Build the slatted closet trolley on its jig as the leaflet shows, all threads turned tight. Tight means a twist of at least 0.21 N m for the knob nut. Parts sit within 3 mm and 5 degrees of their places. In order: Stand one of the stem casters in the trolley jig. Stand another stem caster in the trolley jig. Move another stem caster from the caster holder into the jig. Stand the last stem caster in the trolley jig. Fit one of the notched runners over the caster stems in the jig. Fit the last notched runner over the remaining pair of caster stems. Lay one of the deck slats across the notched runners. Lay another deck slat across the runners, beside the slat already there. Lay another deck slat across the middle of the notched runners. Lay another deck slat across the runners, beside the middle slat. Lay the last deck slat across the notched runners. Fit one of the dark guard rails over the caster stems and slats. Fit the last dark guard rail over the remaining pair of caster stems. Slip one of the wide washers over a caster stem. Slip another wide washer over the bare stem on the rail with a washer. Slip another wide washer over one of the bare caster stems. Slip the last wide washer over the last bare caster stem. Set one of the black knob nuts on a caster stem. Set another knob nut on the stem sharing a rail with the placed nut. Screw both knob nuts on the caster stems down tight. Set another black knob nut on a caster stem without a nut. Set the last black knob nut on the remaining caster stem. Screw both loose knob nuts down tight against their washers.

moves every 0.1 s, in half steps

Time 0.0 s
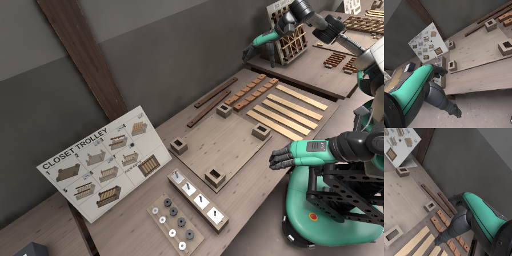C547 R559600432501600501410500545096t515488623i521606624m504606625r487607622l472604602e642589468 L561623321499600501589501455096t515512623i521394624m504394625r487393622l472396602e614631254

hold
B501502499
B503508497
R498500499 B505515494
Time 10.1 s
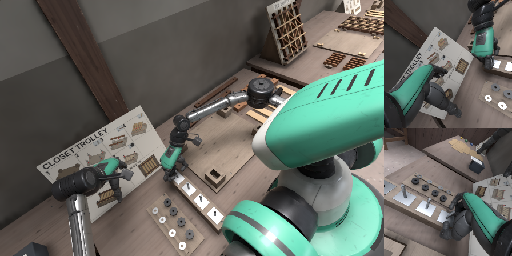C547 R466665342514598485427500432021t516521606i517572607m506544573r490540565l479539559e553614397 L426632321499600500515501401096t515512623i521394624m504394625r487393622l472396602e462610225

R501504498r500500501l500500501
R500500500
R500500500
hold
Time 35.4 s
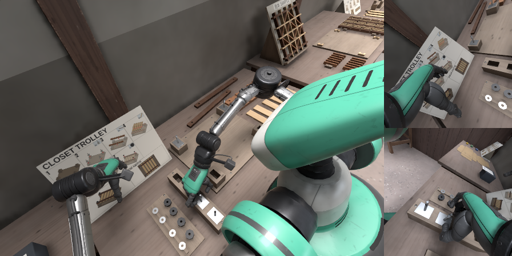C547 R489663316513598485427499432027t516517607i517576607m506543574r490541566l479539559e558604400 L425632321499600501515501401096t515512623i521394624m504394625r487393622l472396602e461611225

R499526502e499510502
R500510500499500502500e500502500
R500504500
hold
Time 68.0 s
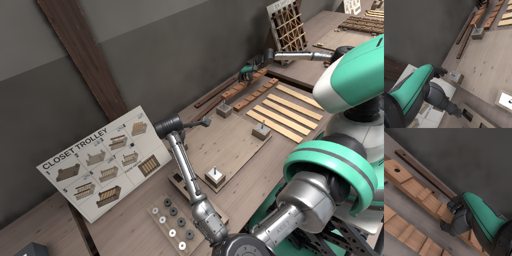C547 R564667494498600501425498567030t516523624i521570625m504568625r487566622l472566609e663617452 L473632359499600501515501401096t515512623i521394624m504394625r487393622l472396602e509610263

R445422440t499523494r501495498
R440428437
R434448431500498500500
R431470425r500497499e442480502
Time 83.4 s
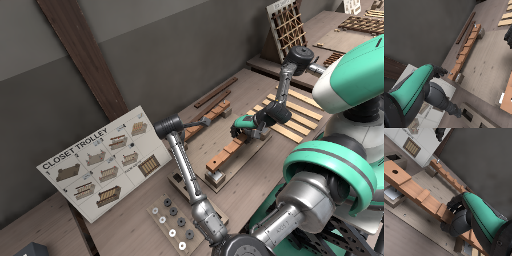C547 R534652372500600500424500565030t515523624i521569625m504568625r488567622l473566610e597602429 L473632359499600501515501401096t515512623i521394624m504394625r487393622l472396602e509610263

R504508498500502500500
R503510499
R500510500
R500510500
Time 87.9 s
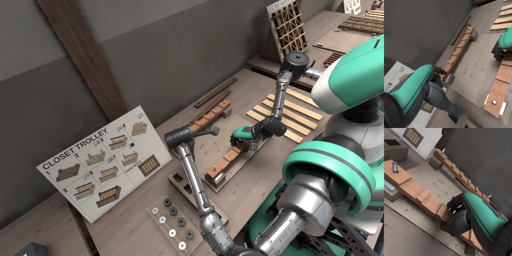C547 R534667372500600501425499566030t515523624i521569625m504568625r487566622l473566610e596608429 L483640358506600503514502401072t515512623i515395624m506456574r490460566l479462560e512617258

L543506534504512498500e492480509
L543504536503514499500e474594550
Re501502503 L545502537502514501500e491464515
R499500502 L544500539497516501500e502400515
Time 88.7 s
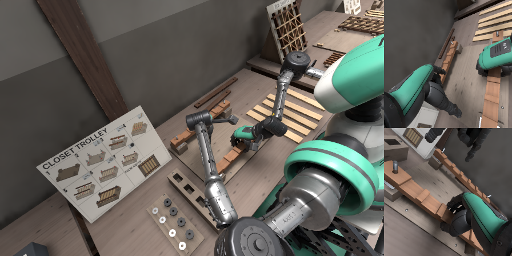C547 R534667372500600501425499566030t515523624i521569625m504568625r487566622l473566610e596607429 L500640372503600502494503400072t515512623i515395624m506456574r490460566l479462560e511596265

L530496521500510504500
L527494517500510504500
L521496511500508504500
L515498507499504502500
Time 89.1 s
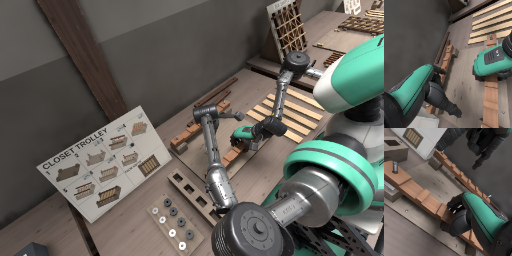C547 R534667372499600500425499566030t515523624i521569625m504568625r487566622l473566610e596607429 L506640376500600501487501401072t515512623i515395624m506456574r490460566l479462560e511590269

L509498505
L503498502500502500500
hold
hold
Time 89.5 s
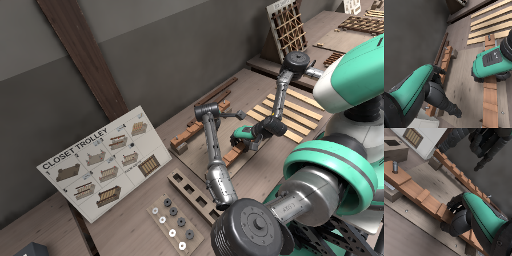C547 R534667372499600500425499566030t515523624i521569625m504568625r487566622l473566610e596607429 L507639377499600501485501401072t515512623i515395624m506456574r490460566l479462560e511589270

L500500500
hold
Rt500512497i499494498m501497499r500498500 Lt500495502i500510502
Rt500499500i500499500m500499500r500499500 Lt500489502i500516502
Ri500501500m500501500r500501500l500501500 Lt500489501i500516501
Rt500499500i500502500m500502500r500502500l500502500 Lt500488500i500511500
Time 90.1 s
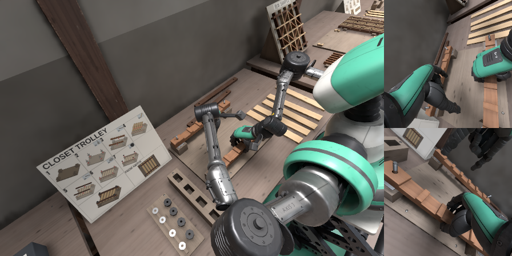C547 R534667372499600500425499566033t515521624i521570625m504568625r487567622l473566610e596607429 L507640377499600501485501401059t515505625i515407626m506456574r490460566l479462560e511589270

Rt500499500i500503500m500503500r500503500l500503500 Lt500490500i500510500
Rt500498500i500503500m500503500r500503500l500504500 Lt500489500i500505500
Rt500492500i500508500m500509500r500511500l500513500 Lt500495500i500504500
Rt500494500r500511499l500513500 Lt500497500
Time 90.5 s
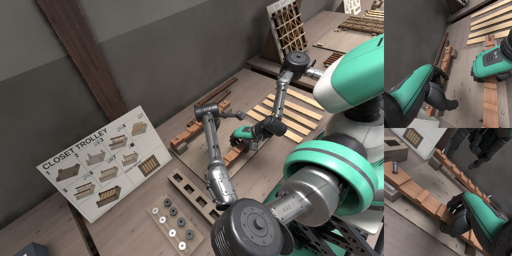C547 R534667372499600500425499566040t515518624i521574625m504573625r487571622l473572610e596607429 L507640377499600501485501401040t515491625i515418626m506456574r490460566l479462560e511589270

Lt500497500
hold
Lt500501500
Lt500495499i500508499m500500499r500500499l500499499
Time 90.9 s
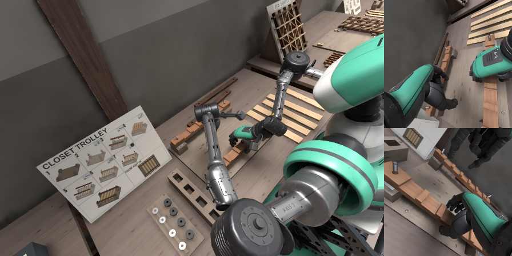C547 R534667372499600500425499566050t515514624i521579625m504579625r487580621l473581610e596607429 L507640377499600501485501401038t515490625i515418626m506456574r490460566l479462560e511589270

Rt500501500 Lt500499500i500501500m500501500r500500499l500499500
Lt500493500i500506500m500500499
Lt500501500i500496500m500500501r500500501
hold
R500488500
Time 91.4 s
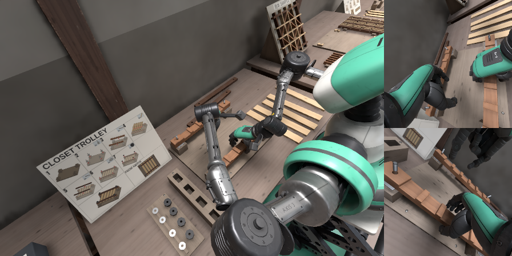C547 R534667372499600500425499566049t515515624i521579625m504579625r487580621l473581610e596607429 L507640377499600501485501401033t515487624i515421625m506456574r490460566l478461560e511589270

R500468500
R508446510500498500500
R521432527500496500500
R536438555500492500500
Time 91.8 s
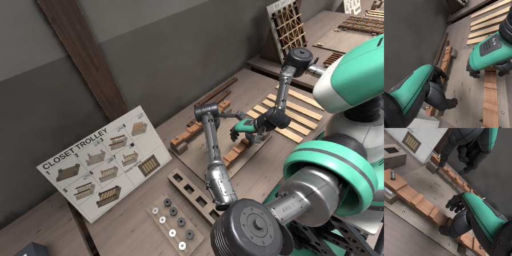C547 R536657375499600500424499565049t515515624i521579625m504579625r487580621l473581610e600604432 L507640377499600501485501401035t515488624i515419625m506456575r490460566l478461560e511589270

R554456583500488500500e596482569
R565472599500486500500e622494576
R570478604501486498500e635504567
R570478604501486498500e644508552
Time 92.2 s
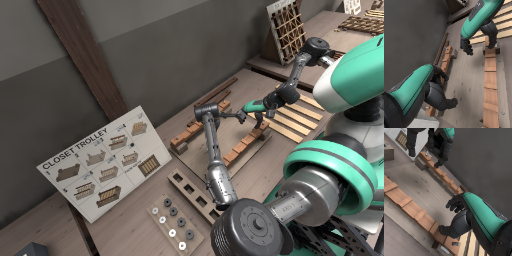C547 R548650395498600500418498557049t515515624i521579625m504579625r487580621l473581610e624602447 L507640377499600501485501401035t515488624i515419625m506456575r490460566l478461560e511590270

R568476603499486497500
R567476605499486497500
R568478606501486498500
R568478606500486500500
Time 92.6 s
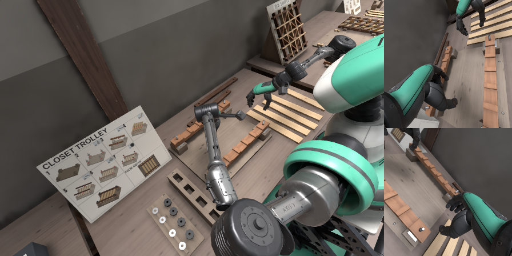C547 R560645414499600500413499549049t515515624i521579625m504579625r487580621l473581610e656607452 L507640377499600501485501401035t515488624i515419625m506456575r490460566l478461560e511589270

R568478603500486500500
R568478603500486500500
R568478603501484498500
R567476605501484498500
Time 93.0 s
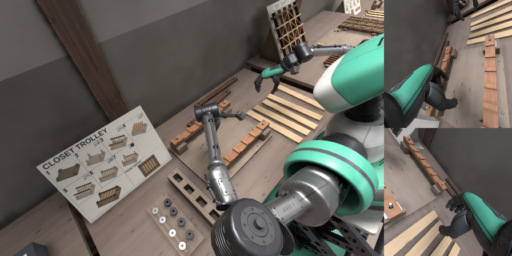C547 R576640440498600501408498538049t515515624i521579625m504579625r487580621l473581610e682612446 L507640377499600501485501401035t515488624i515419625m506456575r490460566l478461560e511589270

R567478605500484500500
R568478606500486500500
R568478606500486500500
R564482598501486498500
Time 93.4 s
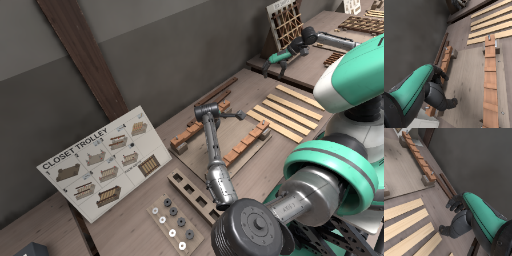C547 R589636460498600501404498529049t515515624i521579625m504579625r487580621l473581610e693614439 L507640377499600501485501401035t515488624i515419625m506456575r490460566l478461560e511589270

R556484589501486498500
R546490571501490498500
R532496551500492500500
R519500530
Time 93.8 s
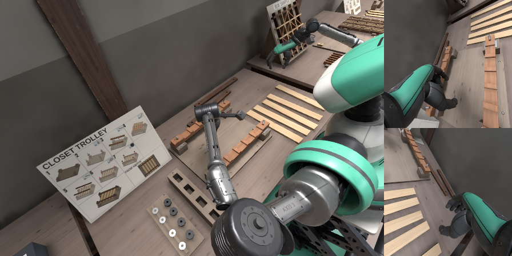C547 R601633479498600500402498520049t515515624i521579625m504579625r487580621l473581610e695614438 L507640377499600501485501401035t515488624i515419625m506456575r490460566l478461560e511589270

R509500512
hold
hold
hold
hold
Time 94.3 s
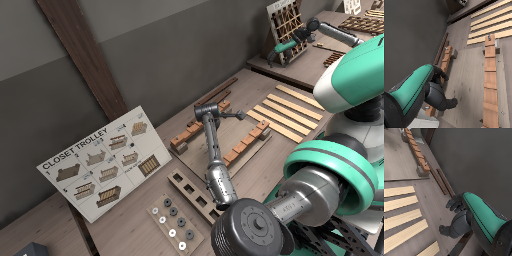C547 R602633480498600501402498520049t515515624i521579625m504579625r487580621l473581610e695614438 L507640377499600501485501401035t515488624i515419625m506456575r490460566l478461560e511589270

L497498498500498500500
L490494494504494498500
L483492489507490497500
L478490486508488495500e505522477
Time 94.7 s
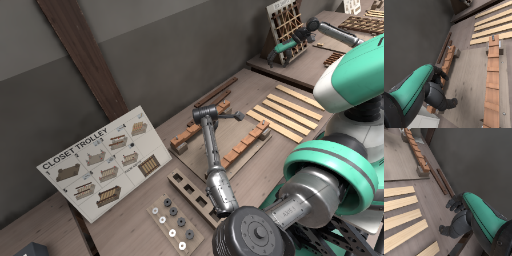C547 R602633480498600501402498520049t515515624i521579625m504579625r487580621l473581610e695614438 L505638376501600504490504401035t515488624i515419625m506456575r490460566l478461560e511592267

L474488484510488492500e506526475
L472488485512486489500e505536473
L472490485513484487500e502550473
L475490487514484485500e501560475
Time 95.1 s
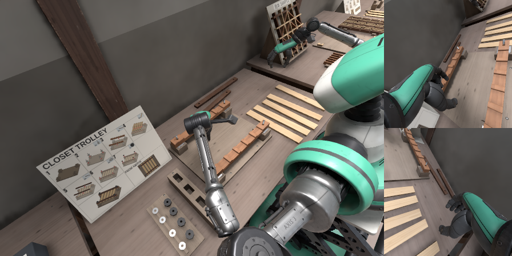C547 R602633480498600501402498520049t515515624i521579625m504579625r487580621l473581610e695614438 L500636373507599512500513401035t515488624i515419625m506456575r490460566l478461560e512600262

L479492492516486482500e500566481
L486496500518488478500e496576491
L495498511518492478500e496582500
L507500523518498478500e490586513
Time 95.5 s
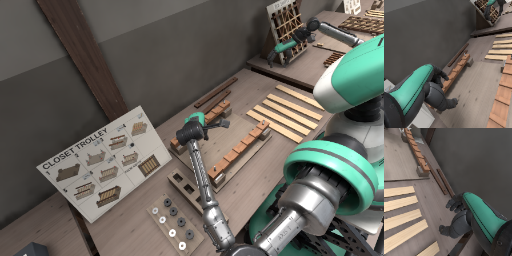C547 R602633480498600501402498520049t515515624i521579625m504579625r487580621l473581610e695614438 L497635373520594527511525404035t515488624i515419625m506456575r490460566l478461560e511616259

L520502536516504477500e484588533
L536498553516510477500
L552502565514516481500
L568500577512524484500e475570586
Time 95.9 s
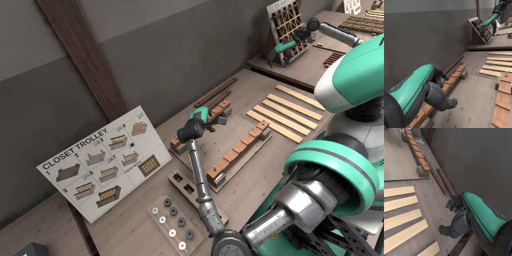C547 R602633480498600501402498520049t515515624i521579625m504579625r487580621l473581610e695614438 L507635386539585535507535407035t515488624i515419625m506456575r490460566l478461560e507634270

L586494586509530489500e473552601
L605490589507534497500e475536612
L621484586505536503500e480518619
L631482577502538508500e485500623
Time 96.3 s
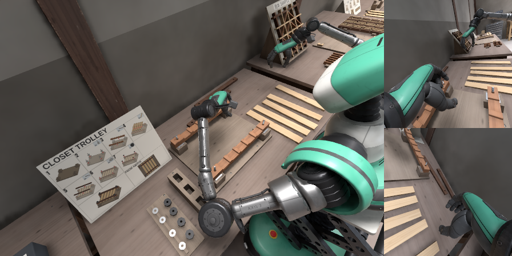C547 R602633480498600501402498520049t515515624i521579625m504579625r487580621l473581610e695614438 L530633405548583526483538409035t515488624i515419625m506456575r490460566l478461560e502643294

L638484566500540514500e491484624
L640488556499538521500e498470621
L635492544498536527500e505456614
L630500529497534528500e511448603
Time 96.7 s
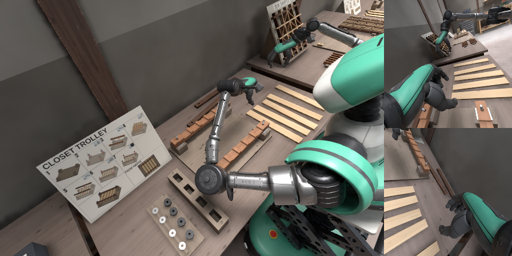C547 R602633480498600501402498520049t515515624i521579625m504579625r487580621l473581610e695614438 L559631416539591511452530417035t515488624i515419625m506456575r490460566l478461560e501637320

L618506519497530531500e517444590
L601514511497526531500e522444579
L586518506497522531500e523446569
L570522501498520529500e523450554
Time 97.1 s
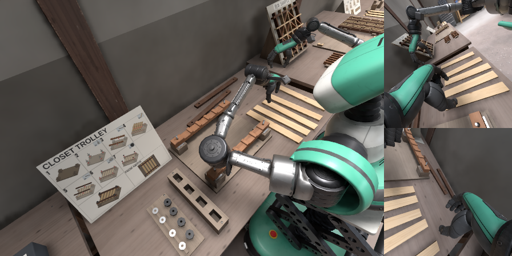C547 R602633480498600501402498520049t515515624i521579625m504579625r487580621l473581610e695614438 L579635418518598502432514428035t515488624i515419625m506456575r490460566l478461560e505624338

L555520499499516528500e524456545
L542516498500512523500e523462535
L530514497498508518500e517472525
L518510497500506512500e511480516
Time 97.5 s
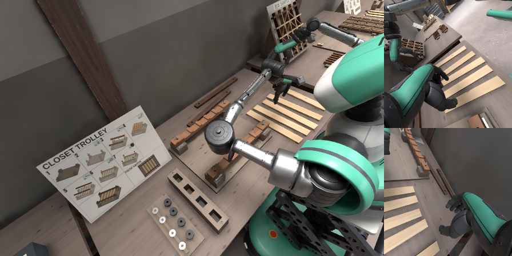C547 R602633480498600501402498520049t515515624i521579625m504579625r487580621l473581610e695614438 L587639418502600500425501434035t515488624i515419625m506456575r490460566l478461560e509616346

L510506499
L503502499501502503500
L500498500
L500498500500500500500
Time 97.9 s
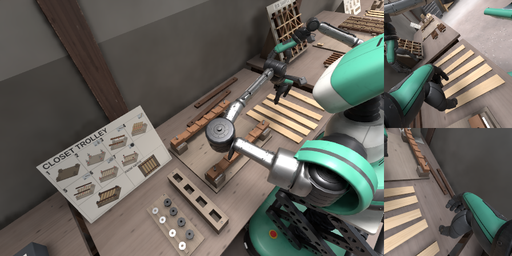C547 R602633480498600501402498520049t515515624i521579625m504579625r487580621l473581610e695614438 L587640418500600500424500434035t515488624i515419625m506456575r490460566l478461560e510615347

hold
L500504500
L500520500
L501540498
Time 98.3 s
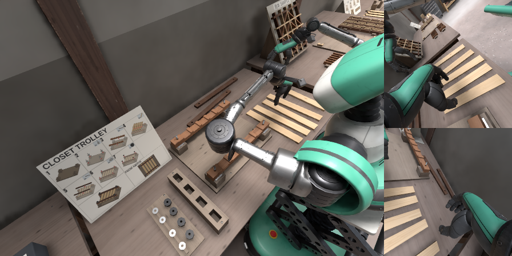C547 R602633480498600501402498520049t515515624i521579625m504579625r487580621l473581610e695614438 L587642418500600500425500434035t515488624i515419625m506456575r490460566l478461560e510616347

L501560498
L500578500
L500592500e494542487
L500598500501500498500e495542485
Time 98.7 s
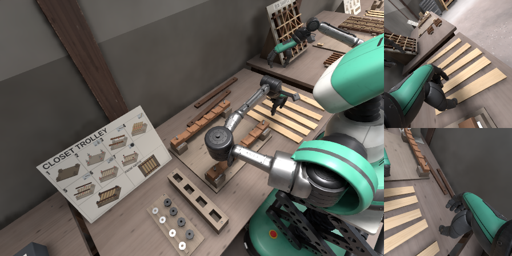C547 R602633480498600501402498520049t515515624i521579625m504579625r487580621l473581610e695614438 L587660418500600500425500434035t515488624i515419625m506456575r490460566l478461560e509624345

L501592498
L501580498
L500558500
L500538500
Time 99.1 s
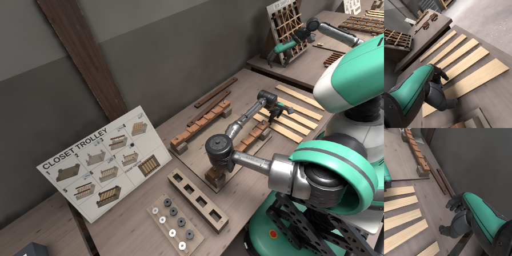C547 R602633480498600501402498520049t515515624i521579625m504579625r487580621l473581610e695614438 L587675419501600500425500434035t515488624i515419625m506456575r490460566l478461560e509632343

L500520500
hold
hold
L500500500
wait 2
L499514497502500501500
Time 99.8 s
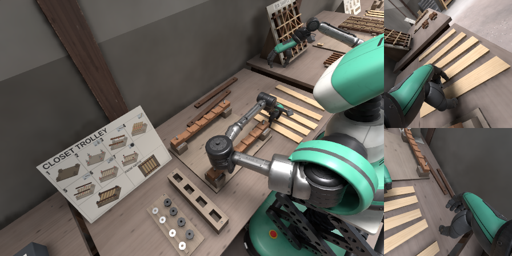C547 R602633480498600501402498520049t515515624i521579625m504579625r487580621l473581610e695614438 L587677419501600500425501434035t515488624i515419625m506456575r490460566l478461560e510633343

L498526496
L498530496
L498522499
L500514500
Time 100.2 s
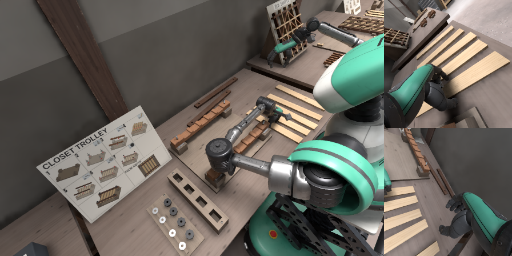C547 R602633480498600501402498520049t515515624i521579625m504579625r487580621l473581610e695614438 L587682418500600501425501434035t515488624i515419625m506456575r490460566l478461560e510636342

hold
hold
Lt500496500i500503500
Lt500494500i500505500
hold
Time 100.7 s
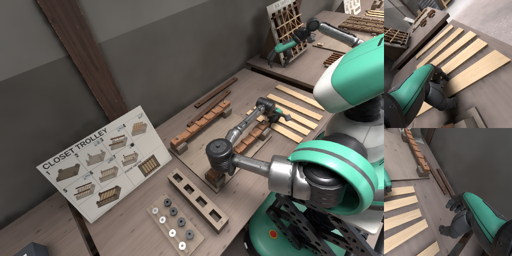C547 R602633480498600501402498520049t515515624i521579625m504579625r487580621l473581610e695614438 L587683418500600501425501434032t515485624i515421625m506456575r490460566l478461560e510636342

Lt500496500i500505500
Lt500496500i500504500
Li500504500
Lt500496500i500504500
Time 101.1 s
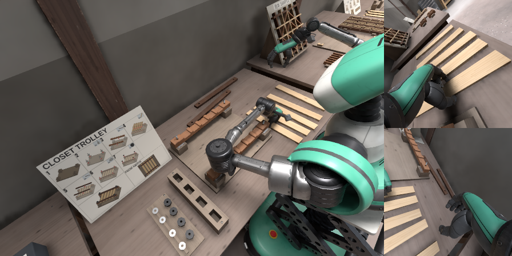C547 R602633480498600501402498520049t515515624i521579625m504579625r487580621l473581610e695614438 L587683418500600501425501434026t515481624i515426625m506456575r490460566l478461560e510636342

Lt499500500i500501500
Lt500491499i500508499m500500498r500500498l500500499
Lt501483496i502517496m500500497r500500497l501500497
Lt502477494i503522494m500500497
Lm500500497r500500497
Lt502477494i503523494m500500497r500500497l501500498
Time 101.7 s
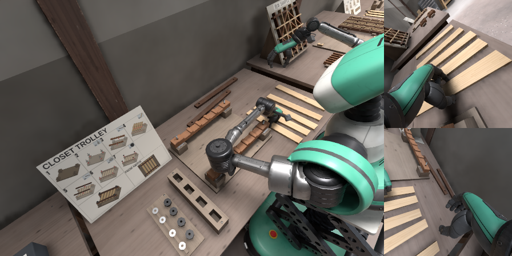C547 R602633480498600501402498520049t515515624i521579625m504579625r487580621l473581610e695614438 L587683418500600501425501434022t515479624i516427625m506456571r490460563l479461557e510636342

Li502523494m500500497l500500498
Lm500500497r500500497l500500498
Lm500500497r500500497l500500498
hold
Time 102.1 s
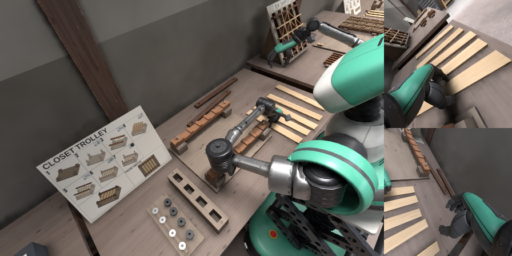C547 R602633480498600501402498520049t515515624i521579625m504579625r487580621l473581610e695614438 L587683418500600501425501434022t515479624i516428625m506456567r490460560l479460554e510636342

L498496499m500500497r500499497l500499498
L498476499
L497452498m500500497l500499498e493472500
L487428494e488460497
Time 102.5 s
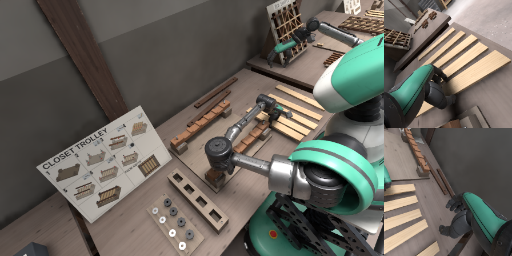C547 R602633480498600501402498520049t515515624i521579625m504579625r487580621l473581610e695614438 L586677418500600501425501434022t515479624i515428625m506456564r490459557l478459552e509634342

L476410490m500499498r499499499l500499499
L466402486499498502500
L457402483
L441414478496500502500r500498499
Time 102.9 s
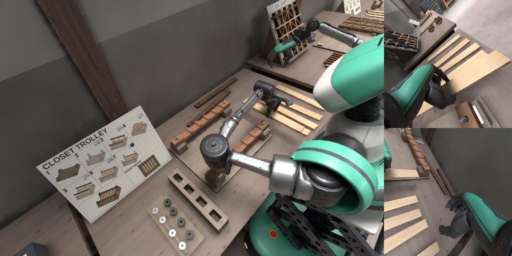C547 R602633480498600501402498520049t515515624i521579625m504579625r487580621l473581610e695614438 L580659415499600501425500433022t515479624i515428625m506455563r490459556l478458551e505625338

L425432470496500502500
L411458466496498502500e471480437
L401482462495498504500e472490428
L398496460e478500425
